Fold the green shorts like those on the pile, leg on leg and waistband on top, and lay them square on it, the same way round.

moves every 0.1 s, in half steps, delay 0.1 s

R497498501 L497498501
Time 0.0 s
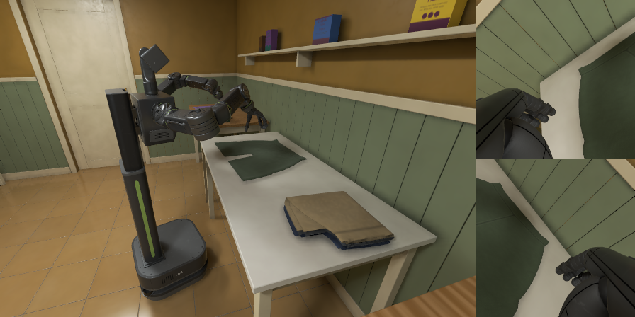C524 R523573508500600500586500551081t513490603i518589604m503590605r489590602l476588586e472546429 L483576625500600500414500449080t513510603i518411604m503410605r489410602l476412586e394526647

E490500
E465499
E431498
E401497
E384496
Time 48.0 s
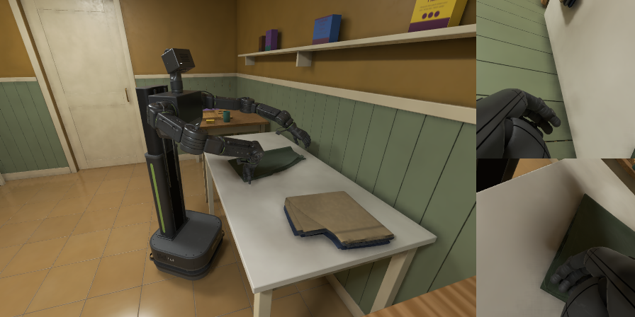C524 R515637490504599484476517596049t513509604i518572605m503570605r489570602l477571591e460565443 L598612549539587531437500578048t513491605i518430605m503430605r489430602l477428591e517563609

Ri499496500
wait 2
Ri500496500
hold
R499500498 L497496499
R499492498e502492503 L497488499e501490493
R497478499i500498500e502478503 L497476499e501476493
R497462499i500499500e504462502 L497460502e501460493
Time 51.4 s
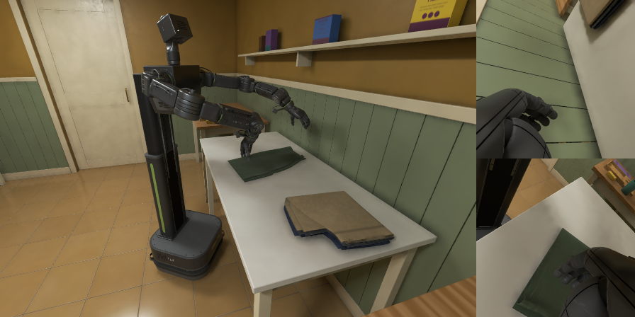C524 R512604490505599485469515594077t512494604i518584605m503584605r489584602l477582588e459532442 L589582547535589529435501576077t513506604i518416605m503416605r489416603l476416588e516530613

R477504504504486502500r500501500 L440524491492496509500
R477504504504486502500 L435526491492496509500
R475504505504486502500 L432526490492494509500e494512517
R474504503504484502500 L429528487490494510500e494512515
R474504503504484502500 L429528487490494510500
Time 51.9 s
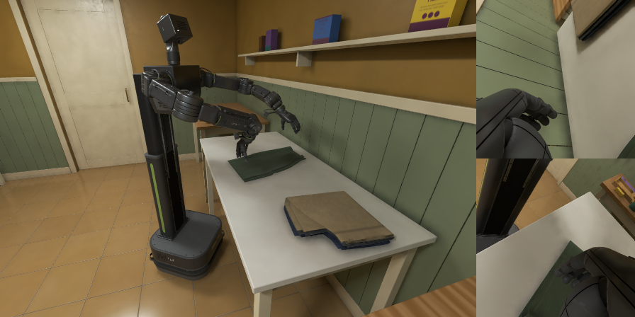C524 R507605491504599489459512590078t512494604i518585605m503585605r489585602l477584588e457533442 L575588545527593524432501573078t513506604i518416605m503416605r489415603l476416588e514534618

R474504503504484502500 L426528487488496511500
R472504504504484502500 L424530488489494513500
R471506502504484502500 L424530488489494513500
R471506502504484502500 L423530486490494510500
R472506504504482502500e503496501 L425530485490494510500
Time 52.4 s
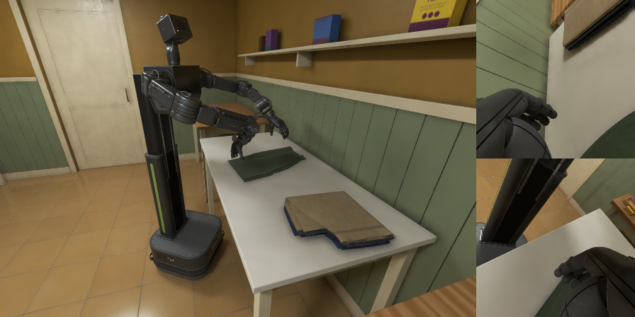C524 R501607491503600492447508585078t512494604i518585605m503585605r489585602l477584588e456535441 L558595541518597517428501570078t513506604i518416605m503416605r489415603l476416588e512538622

R472504504504482502500e505492502 L426530487490494510500
R474504503504484502500e509490504 L429530487491496512500
R476504502505486504500e506492503 L431528488490496510500
R477504504504486502500e506492503 L434526489490496510500
R477504504504486502500e506492503 L435526491492494509500
